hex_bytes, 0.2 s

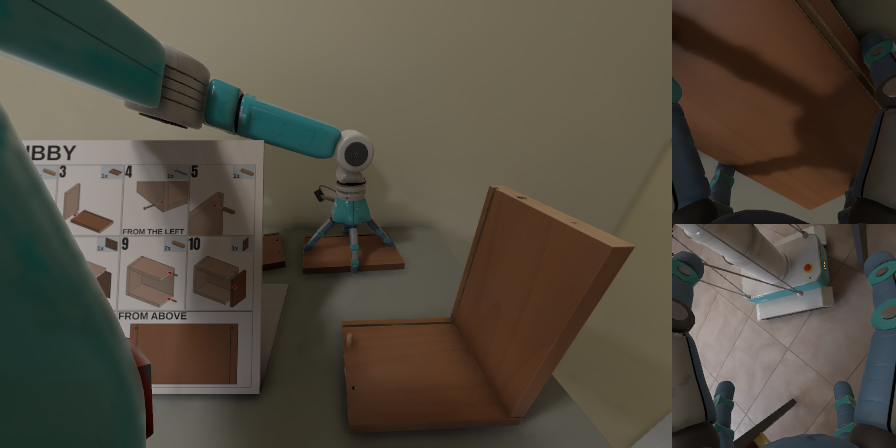R 487 212 -204, -65 72 25, 69 69 -19, 126, tips 0 -72 123, 72 0 123, 0 72 123, -72 0 123. L 30 291 456, 0 100 1, -9 -1 100, 123, tips 0 68 123, 93 0 111, 0 -69 123, -92 0 112. Base. Head 47 27. Camera 306, 0 45 89, 100 0 0

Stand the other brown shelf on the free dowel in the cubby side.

8886CC8047F88807E02AC80087380279A80080280078F80286D8008027FC7FC6DE8068047F22328008008008008008008008008007F18007F8800800800800800
